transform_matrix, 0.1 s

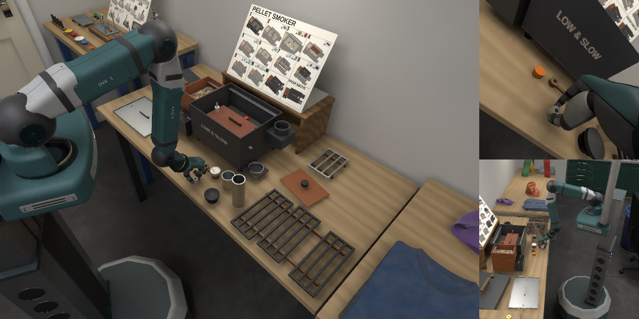R 423 162 762, 0 0 -100, 93 38 0, 6, tips 15 31 124, 16 59 125, 6 44 71. Base. Camera 306 -643 1658, 24 67 -70, 94 -34 1
matrix: -0.376 0.927 -0.001 0.423 0.927 0.376 -0.003 0.162 -0.002 -0.002 -1.000 0.762; gripper: 0.006; thumb: 0.015 0.031 0.124; index: 0.016 0.059 0.125; middle: 0.006 0.044 0.071
base: 0.000 0.000 0.000

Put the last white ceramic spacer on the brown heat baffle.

matrix: -0.371 0.929 0.001 0.427 0.929 0.371 0.001 0.163 0.000 0.001 -1.000 0.786; gripper: 0.000; thumb: 0.016 0.046 0.119; index: 0.018 0.045 0.120; middle: 0.006 0.044 0.068
